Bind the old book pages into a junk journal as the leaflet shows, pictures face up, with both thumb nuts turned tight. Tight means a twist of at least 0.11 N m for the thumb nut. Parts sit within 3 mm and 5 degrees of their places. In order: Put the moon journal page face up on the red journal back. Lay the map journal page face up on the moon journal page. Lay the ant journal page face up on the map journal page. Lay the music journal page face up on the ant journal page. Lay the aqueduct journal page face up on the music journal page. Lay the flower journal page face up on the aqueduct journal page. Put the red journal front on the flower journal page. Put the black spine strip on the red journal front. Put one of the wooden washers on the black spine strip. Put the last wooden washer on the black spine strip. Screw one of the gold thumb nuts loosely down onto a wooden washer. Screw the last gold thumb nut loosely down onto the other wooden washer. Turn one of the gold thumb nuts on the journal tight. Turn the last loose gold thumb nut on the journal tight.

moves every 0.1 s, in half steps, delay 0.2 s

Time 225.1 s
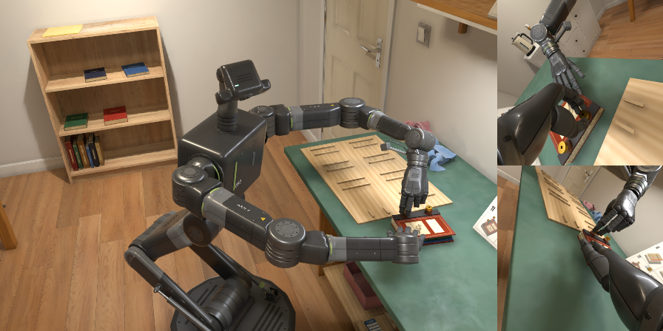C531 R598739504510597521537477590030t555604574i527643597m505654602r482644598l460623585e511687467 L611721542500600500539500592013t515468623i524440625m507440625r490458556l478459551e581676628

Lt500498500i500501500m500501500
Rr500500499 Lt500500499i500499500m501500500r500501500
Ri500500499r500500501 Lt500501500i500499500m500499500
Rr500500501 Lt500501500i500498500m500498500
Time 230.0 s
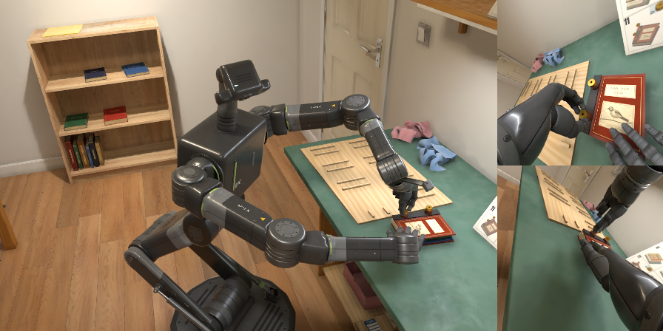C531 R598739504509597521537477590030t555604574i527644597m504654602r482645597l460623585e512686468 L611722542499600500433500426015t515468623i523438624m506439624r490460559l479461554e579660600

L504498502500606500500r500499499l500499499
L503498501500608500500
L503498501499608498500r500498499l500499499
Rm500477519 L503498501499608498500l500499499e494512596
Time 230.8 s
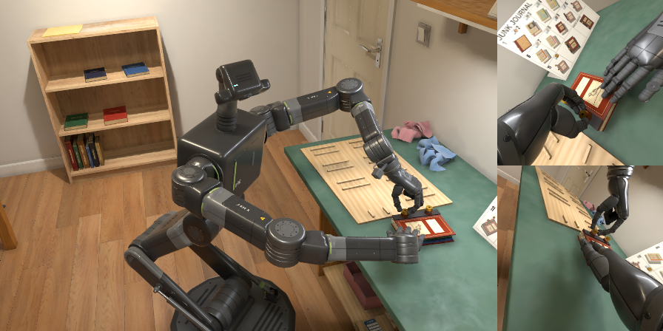C531 R598738504510597521537477590030t555604574i527644597m504653602r482645597l460623585e512687468 L611722543500600501412499547014t516468623i523438624m506440624r490457556l478459551e579659632

Rm500477519 L499498498497584499500e499520514
L501498497499582498500t500491498m500502500e504534502
L500496496499582498500i500504499e508560490
L499498498498582501500i500505499e511574475
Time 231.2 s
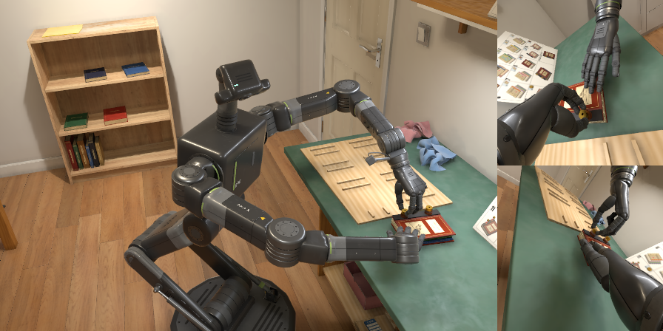C531 R598738504510597521537477590030t555604574i527644597m505653602r482645597l460623585e512687468 L611722543499600501454499589014t515467624i523438625m506440624r490457556l478458551e578663638

L499498498498590501500t499490497
L496500498498596501500m500503499
L496498498498586501500t499490497i499506498
Rm500477518 L496498498500566500500t500490497
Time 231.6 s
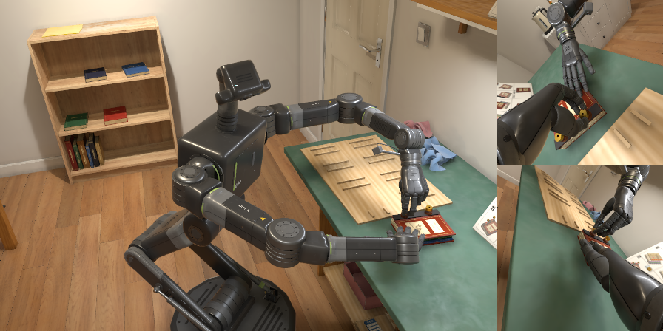C531 R598738504510597521537477590030t555604574i527644597m505653602r482645597l460623585e512687467 L611721543500600500511500599014t516467624i524438625m506440624r490457556l478458551e580675634

L496498498500540500500
Lt500492498i499504499
Lt500497499i500501500m500501500
Rm499477519 Lt500501500i500499500m500499500
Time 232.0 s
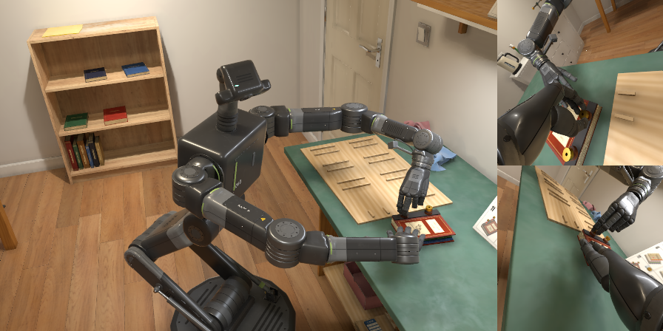C531 R598739504510597521537477590030t555604574i527644597m505653602r482645597l460623585e512687467 L611722543500600499556500583013t515467624i523439625m506440624r490457556l478458551e582678622

Rm499476519 Lt500501500i500498500m500498500
Lt500501500i500498500m500497500
Lt500502500i500497500m500497500
Rm500476520 Lt500504500i500496500m500496500
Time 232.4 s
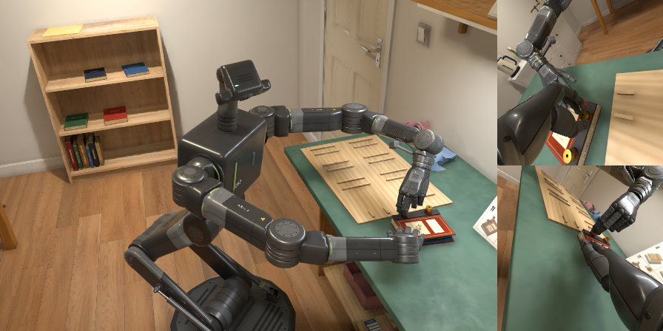C531 R598738504510597521537477590029t555604574i527644597m504653602r482645597l460623585e512687467 L611721542500600500556500583018t515470624i523437625m506438624r490457556l478458551e582678622

Li500497500
Lm500497500r500501502l500501501
Rm500477520 Li500499500r500501504l500501503
L498498501500496500500m500498501l501502506
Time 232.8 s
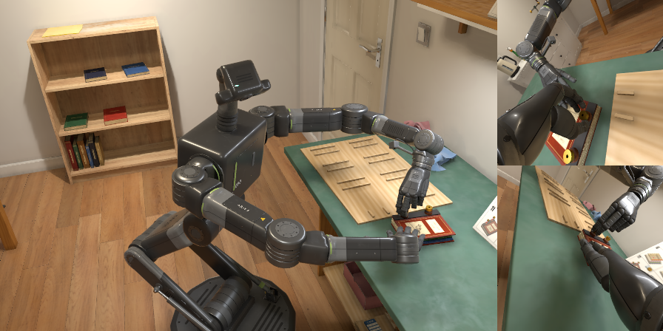C531 R598738504510597521537477590030t555604574i527644597m504653602r482645597l460623585e512687467 L611721542500600500556500583025t514473624i523433625m506435624r490457556l478458551e582678622

L500498500500478500500t501501500i500499500r500501506
L500500500500454500500l500501502e496492544
Rm500477519 L500500500500426500500r499500503l500500502
L500498500500408500500m500499500r500500502
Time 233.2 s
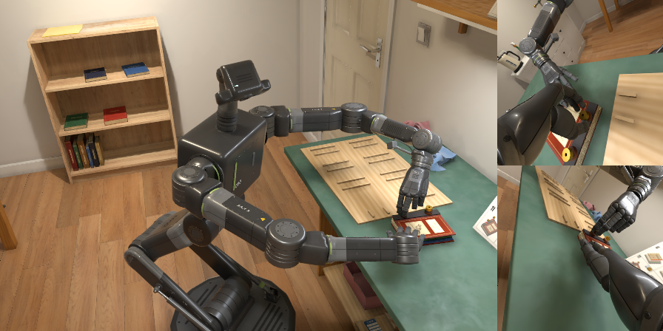C531 R598739504510597521537477590030t555604574i527644597m504654602r482645597l460623585e511687467 L611721542500600500548500588027t515474624i523432625m506432625r490459562l479461556e582678623

L498498501500406500500r500500502
L497498499500410500500l500500502
L499496498500414500500e492462526
L499498498498414501500r500501501
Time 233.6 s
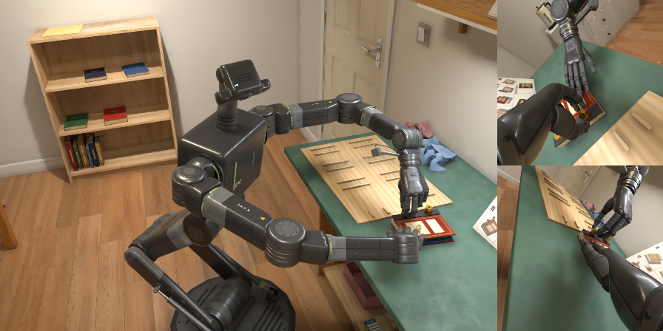C531 R598738504510597521537477590030t555604574i527644597m504653602r482645597l460623585e511686468 L611722543500600501489499599028t515474624i523432625m506432625r490459565l478461558e580674636

L500498500497416499500l501500501e500482496
L498500501500410500500
Rm499477519 L499498498500402500500
L501498497500396500500
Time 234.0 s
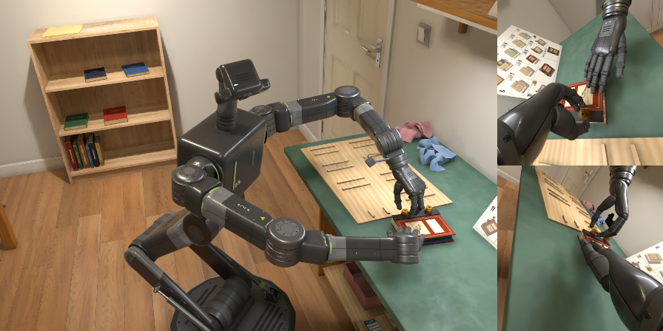C531 R598738504510597521537477590030t555604574i527644597m505653602r482645597l460623585e512686468 L611722543500600500430500571028t515474624i523432625m506431625r490460566l479461560e579668638

L502498499502392499500
L500498500502392499500e511490408
Rm499477518 L497498499502390499500
L498498501503390501500
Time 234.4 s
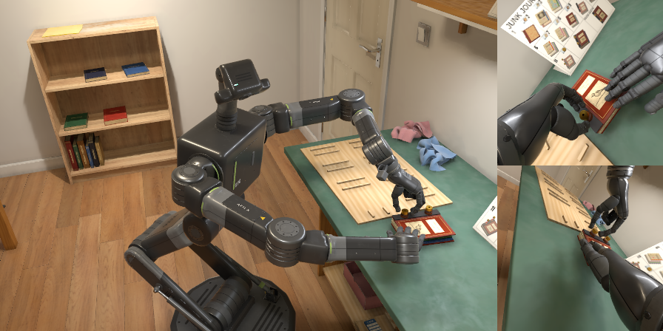C531 R598738504510597521537477590030t555604574i527644597m504653602r482645597l460623585e512686468 L611722543500600499400500506028t515474624i523432625m506431625r490460566l479461560e581667624

L496498500501392502500e494492402
Rm500477519 L496500500501406502500e487472415
L496496500503424501500e484464426
Rm500476519 L498498501503452501500
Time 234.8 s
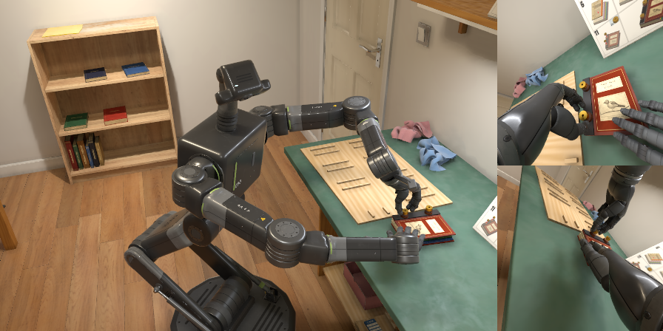C531 R598738504510597521537477590030t555604574i527644597m504653602r482645597l460623585e512686468 L611722543500600499421500438028t515474624i523432625m506431625r490460566l479461560e581665605

Le494490478
Rm500476520
hold
hold
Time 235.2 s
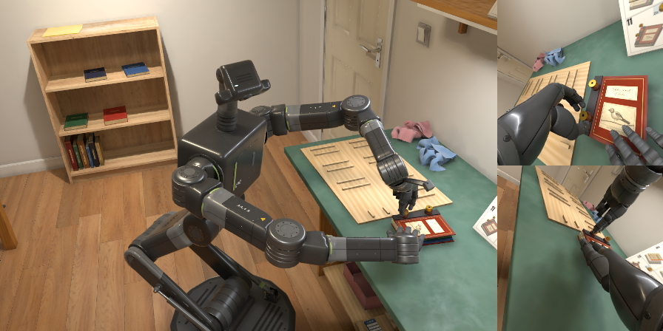C531 R598738504510597521537477590030t555604574i527644597m504653602r482645597l460623585e512687468 L611722543500600500436500423028t515474624i523432625m506431625r490460566l479461560e580662600

Lt500497500i500502500m500504500
Rm500477520 Lt500495500i500508500m500505500
Li500509500m500505500
Lt500496500i500504500m500505500
Rm500476520 Lt500501500i500503500m500505500
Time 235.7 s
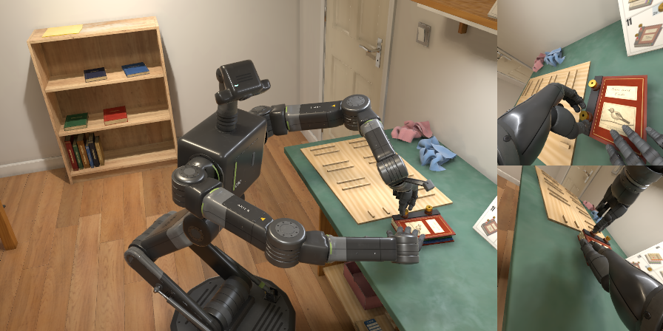C531 R598739504510597521537477590030t555604574i527644597m504654602r482645597l460623585e512686468 L611721543500600500436500423021t515472624i524437625m506435625r490460566l479461560e579662599

Rm500477520 Lt500498500i500501500m500501500
Lt500494498i500503499m500501498r500500498l500500499
Lt501491497i499504498m500501498r500500497l500500497
Rm500476519 L498498501500506500500t500494498i499502499m500500499
L500498500500526500500t500494499i499503499m500501500r500500497l501500497e499478514
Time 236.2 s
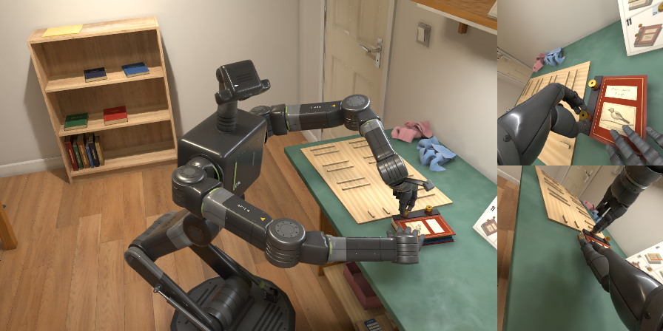C531 R598739504510597521537477590030t555604574i527644597m504654602r482645597l460623585e511686468 L611721543500600500436500423016t515471624i524440625m506439625r490460566l479461559e579662599

L501498502500552500500i499504499r500500497l501500498e501468537
L501498502498580501500t500494499i500505499l500500498
L499500503498598501500t500492498m500502499r500500497l500500498
L501500502500606500500t500491498i500505499l500500498
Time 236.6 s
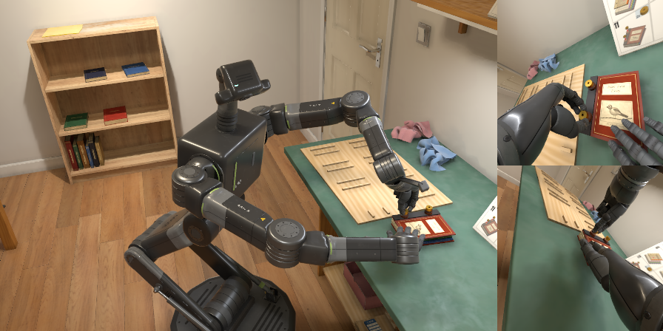C531 R598738504510597521537477590030t555604574i527644597m504653602r482645597l460623585e512686468 L611722543500600500423500436014t515469624i523440625m506440624r490460562l479461556e579658603

L500498500500610500500t500490497m500503499r500499497l500499498
L500498500500608500500l500499498
Rm500477519 L500500500500606500500t500489497i498506498m500504499e493514587
L500500500498604501500r499499499l500499498
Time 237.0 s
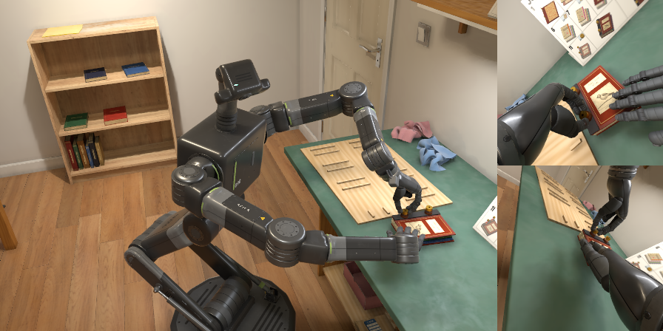C531 R598738504510597521537477590030t555604574i527644597m504653602r482645597l460623585e512686468 L611722542500600500400500501013t516469624i524441625m506441624r491460559l479460553e580658621

L500498500498600501500t499490497r499499499
L500498500497592499500i499506498l500499499e494518541
L500500500497584499500
L500500500497582499500r500499499
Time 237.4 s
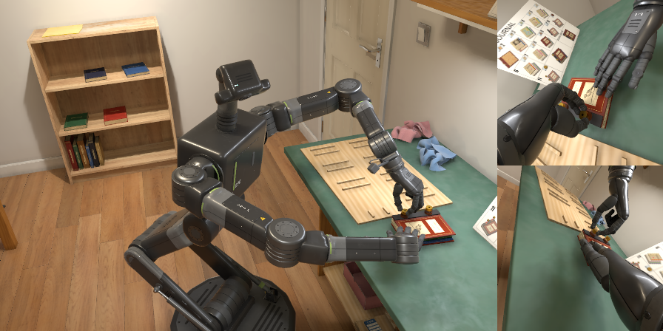C531 R598738504510597521537477590030t555604574i527644597m504653602r482645597l460623585e512687468 L611722542499600501431499573013t516468624i523441625m506441624r490459557l478459551e578662637

Rm500478519 L500498500498580501500
L499498498498580501500e509562483
L499500498500586500500e511574463
L500500500500598500500
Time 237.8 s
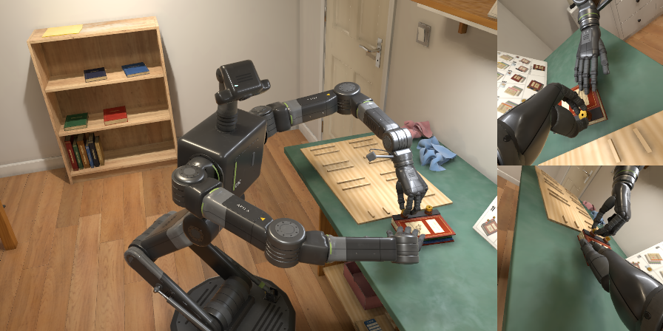C531 R598739504510597521537477590030t555604574i527644597m504654602r482645597l460623585e512687468 L611722542500600501481499598012t515468624i524441625m506441624r490458556l478458551e579669637

L497500499498596501500
L497500499498580501500
L497498499499550503500
L497498499501524502500t500491498r500499500
